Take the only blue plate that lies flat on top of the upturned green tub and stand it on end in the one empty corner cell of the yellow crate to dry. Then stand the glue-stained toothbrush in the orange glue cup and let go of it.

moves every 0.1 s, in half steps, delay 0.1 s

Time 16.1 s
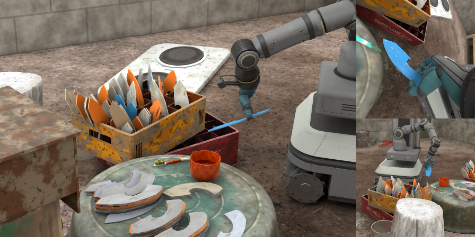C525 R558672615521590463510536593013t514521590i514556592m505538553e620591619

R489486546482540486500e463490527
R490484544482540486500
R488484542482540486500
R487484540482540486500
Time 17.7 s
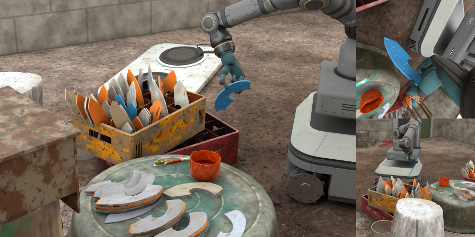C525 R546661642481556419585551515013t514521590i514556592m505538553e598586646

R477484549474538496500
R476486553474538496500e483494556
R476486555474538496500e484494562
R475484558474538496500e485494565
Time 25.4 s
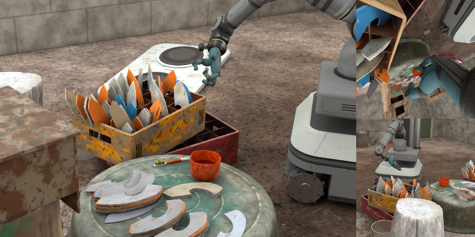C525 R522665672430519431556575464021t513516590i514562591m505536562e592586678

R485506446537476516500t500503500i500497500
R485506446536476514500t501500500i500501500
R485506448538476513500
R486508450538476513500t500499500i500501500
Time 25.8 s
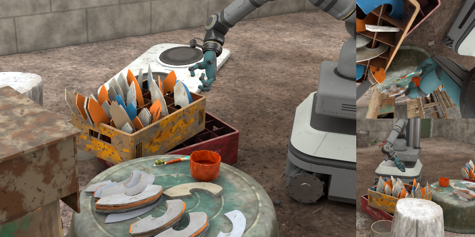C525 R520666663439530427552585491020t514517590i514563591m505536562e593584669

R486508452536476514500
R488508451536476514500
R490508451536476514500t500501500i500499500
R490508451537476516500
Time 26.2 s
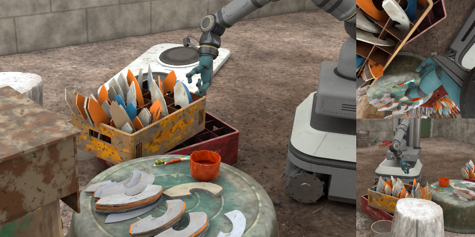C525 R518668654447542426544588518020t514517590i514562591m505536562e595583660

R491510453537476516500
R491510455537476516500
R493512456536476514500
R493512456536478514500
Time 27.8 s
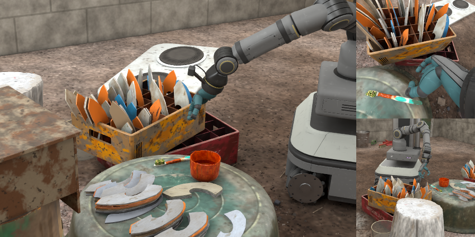C525 R517681624462582458484539591018t514518590i514561591m505536562e611598622

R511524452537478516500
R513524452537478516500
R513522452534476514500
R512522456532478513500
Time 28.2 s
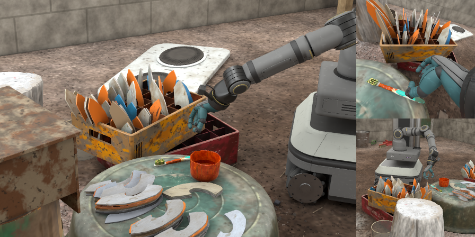C525 R519685615460587472468515594018t514518590i514561591m505536562e619608614

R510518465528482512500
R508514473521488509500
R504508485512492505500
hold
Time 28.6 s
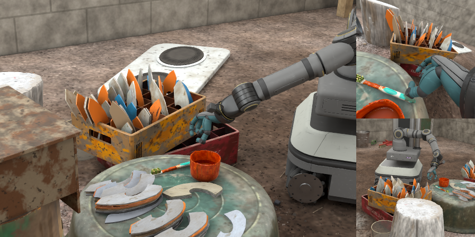C525 R520688610457588481459500591018t514518590i514561591m505536562e623616612

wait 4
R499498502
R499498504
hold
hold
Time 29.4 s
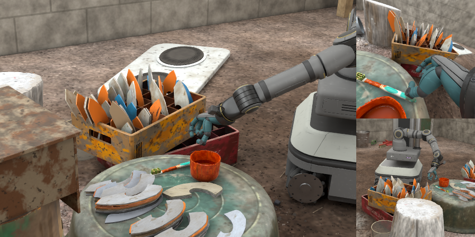C525 R520688610457588480459500591018t514518590i514561591m505536562e623616612

hold
R504504499500494500500t500502500i500498500
R507508496500488500500t500503500
R511516493498478500500t500502500
R514520490499472502500t500503499i500497499
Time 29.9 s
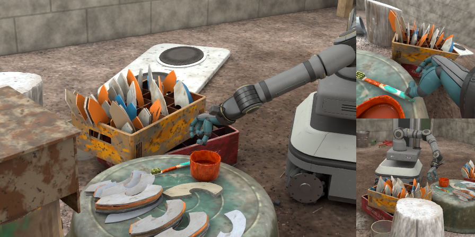C525 R521690610458588478453500588015t514520590i514559591m505536562e624615611

R516526490499466502500t501500500i500500501
R516528490499464502500i500500501
R516530490497466503500t500499501
R514532490498470500500
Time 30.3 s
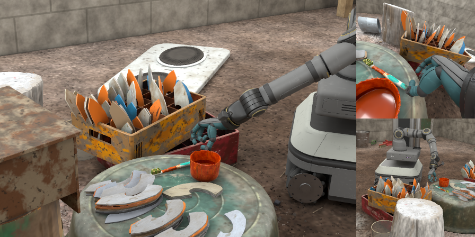C525 R523694607462587470437500578014t514521590i514558592m505536562e626613611

R508538492498480500500
R502540493
R501538494498496500500
R499528496
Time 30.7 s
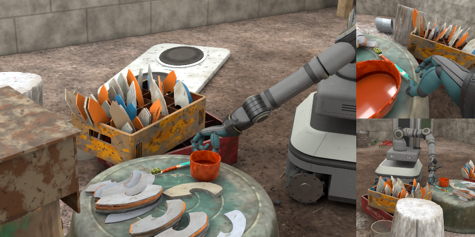C525 R525702606465587465429500570014t514520591i514558592m505536562e624615611

R500516498
hold
Ri500501500
Rt500503500i500497500
Rt500505500i500495500
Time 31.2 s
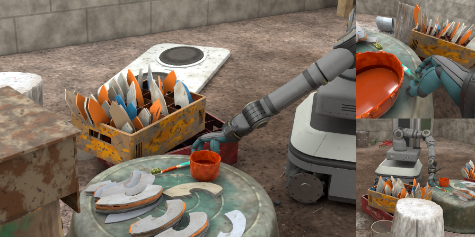C525 R525703605465587464428500570013t514521591i514557592m505536562e624617611

hold
Ri501495500
Rt500502500i501495500
Rt500502500i501495500
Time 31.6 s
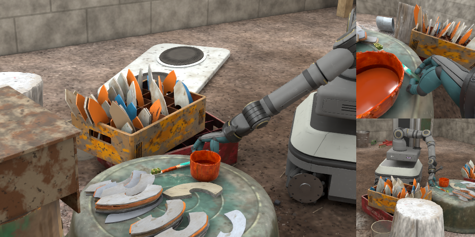C525 R525704605465587464428500570007t515525590i515552592m505536562e624617611

Rt499502500i500495500
Rt499503500i500495500
Rt499499500i499500500
Rt500502498i501497498m500500499
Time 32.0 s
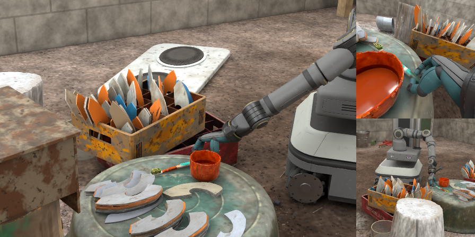C525 R525704605465587464428500570004t515526590i515548592m505536562e624617611

Rt500506497i501494496m500500497
Rt501509496i502492495
Rt500507498i501494497m500500497
Rt500505499i500496499m500500497
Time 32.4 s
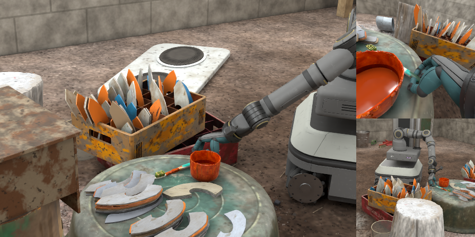C525 R525704605465587464428500570002t515527589i516547591m505536559e624617611

Rt500503499
Rt501504498m500500497
Rt501506498i501494497
Rm500500497
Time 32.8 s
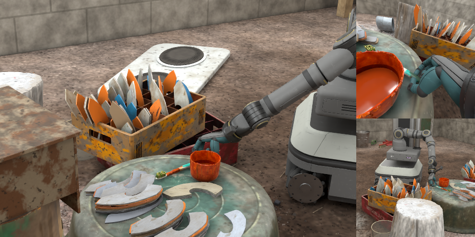C525 R525704605465587464428500570002t515527590i516547591m505536556e624617611

R500498500t501509497i502492496
R498490500t501510496i502492495m500501498
R497478503t501508497i501493496
R495460505t501504498i499496497m500501499
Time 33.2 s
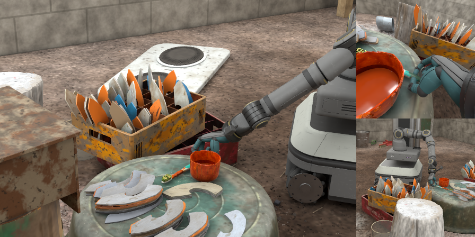C525 R525702605465587464428500570001t514528590i517547591m505537553e624616611

R496448507t502503499i499497498
R495438505
R498434507
R497432505
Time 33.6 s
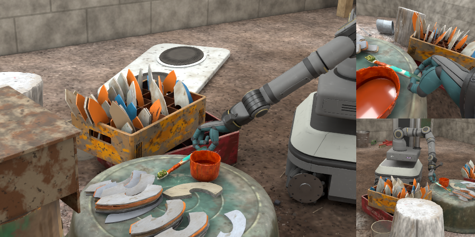C525 R524692606465587464428500570002t515527590i516547591m505538553e624607612

R497434505
R497442505t501505498i501495498
R497452505
R499470502
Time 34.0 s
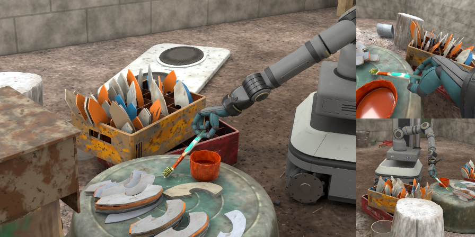C525 R524681607465587464428500570002t515527590i516547592m505538553e625599614

hold
hold
hold
R502482500502500500500
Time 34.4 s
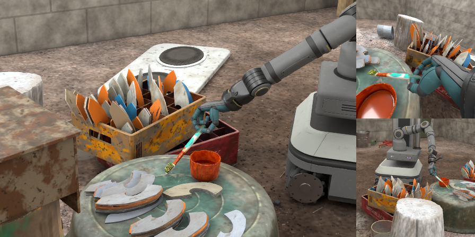C525 R524680607465587464428500570002t515527590i516547592m505538553e625598614

R506460499505500497500
R510432498507498494500
R514416497508498492500
R516404496512498491500
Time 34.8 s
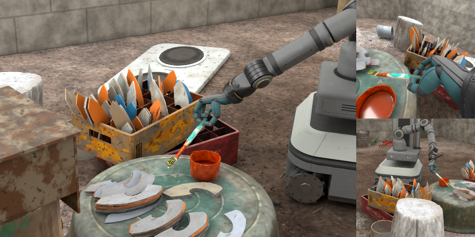C525 R525670607468589467428500569002t515527590i516547592m505538553e628591615

R521404493514498490500i500495497
R531410490519498487500t501506498i500494497
R542422488522498482500t501508497i501493496
R554442485528496479500i502492495
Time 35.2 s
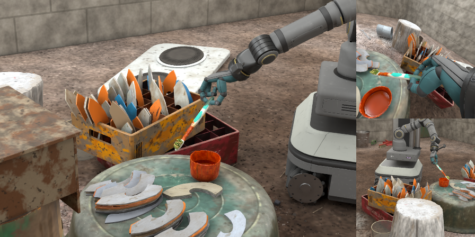C525 R531655606476594477427498568002t515527590i515547592m505538553e634583618

R558462484528496479500t502510496i502491495
R550480486524496482500t502510495i502490494
R537488491518498487500
R521494495510498491500t502510495
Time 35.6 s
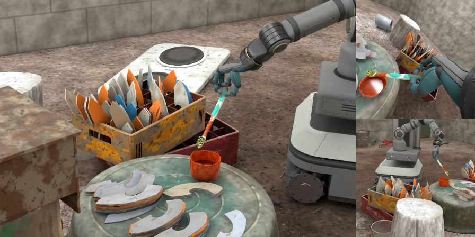C525 R540649603487599491425496566002t515528591i515547592m505538553e638581618

Rt502507497i502493496
R502500500501500498500t502505498i501495498
hold
Ri500495497
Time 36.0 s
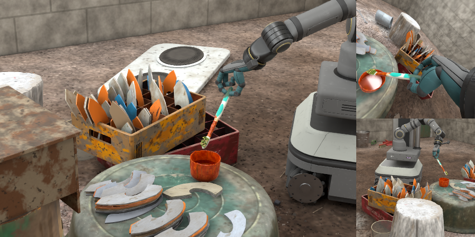C525 R541649603489599493425496566002t516527591i516547592m505538553e638581618

R500502500t501505498
R499514502497500503500
R499530502495500505500
R499548502495500505500
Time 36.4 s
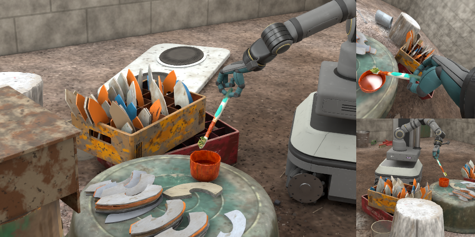C525 R541652603487599491425496566002t516527591i515547592m505538553e638582618

R500558500497500503500
R500562502
R500560502498500500500
R500558502
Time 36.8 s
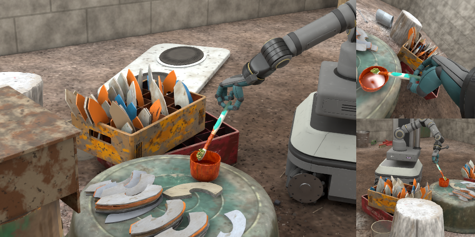C525 R541664603486599490425496566002t516527591i515547592m505538553e638586615

R500552500
R498542500
R500530500
hold
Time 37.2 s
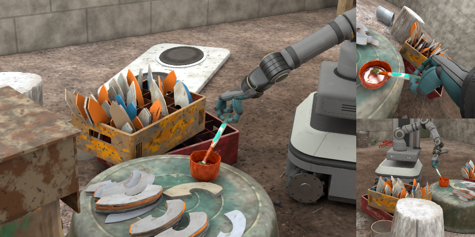C525 R541671603486598490425496566002t516527591i515547592m505538553e636591613

hold
hold
Rt500504498i501496498
Rt500501499i500499499
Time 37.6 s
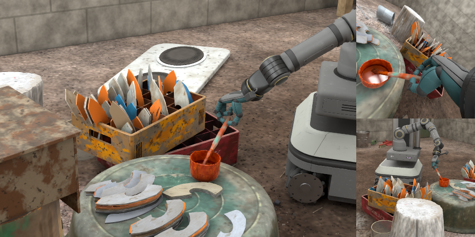C525 R541671603486598490425496566002t516527591i516547592m505538553e636591613

Rt500499500i500501500
Rt500499500
Rt500498500i500502500
Rt500497500i499503500
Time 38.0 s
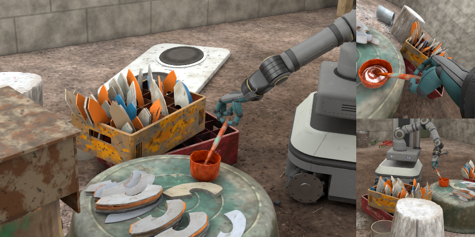C525 R541671603486598490425496566004t516526591i515548592m505538553e636591613

Rt500494500i499507500m500500501
Rt499490501i499512499m500499505
Rt498491500i498512499m500498506
Rt498495500i499508500m500499506
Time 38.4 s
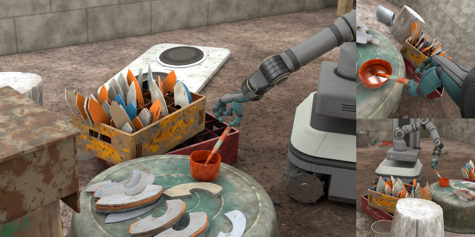C525 R541671603486598490425496566019t514516591i514561591m505536558e636591613

Rm500500505
Ri500501500
R498498500
R498484499m500500501
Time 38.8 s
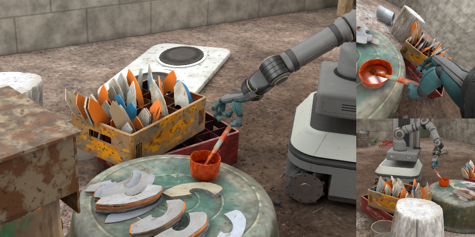C525 R541671603486598490425496566021t514516591i514562592m505536561e636591613

R497468497
R497448495
R499434494
R504422499
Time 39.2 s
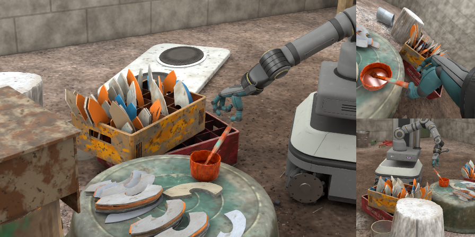C525 R541662602486598489425496566021t514516591i514562592m505536562e637587615

R509412504
R513406509
R515408509
R514424507
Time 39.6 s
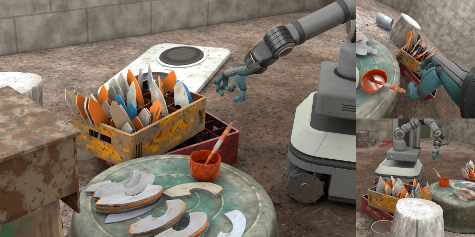C525 R543646603486598489425496566021t513516591i514562592m505536562e641579619

R510444506
R505470503
hold
R500496502
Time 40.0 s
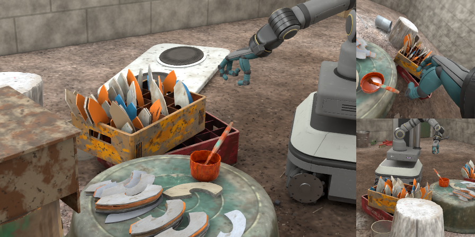C525 R544640603486598490425496566021t513516591i514562592m505536562e642576622

hold
hold
hold
hold
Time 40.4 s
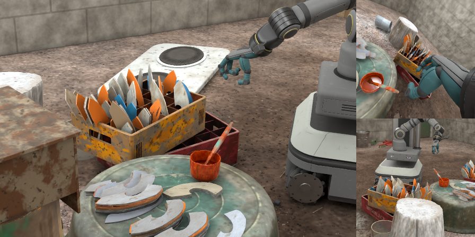C525 R544640604486598490425496566021t513516591i514562592m505536562e643576622

hold
hold
hold
hold
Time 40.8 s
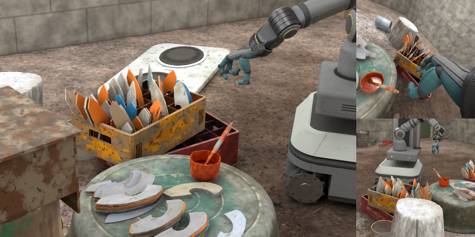C525 R544640604486598490425496566021t513516591i514562592m505536562e643576622

hold
hold
hold
hold
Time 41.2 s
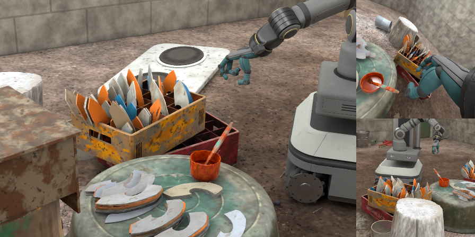C525 R544640604486598490425496566021t513516591i514562592m505536562e643576622

hold
hold
hold
hold
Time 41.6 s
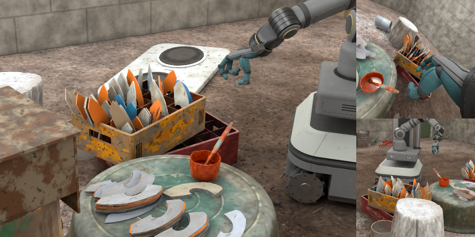C525 R544640604486598490425496566021t513516591i514562592m505536562e643576622

done
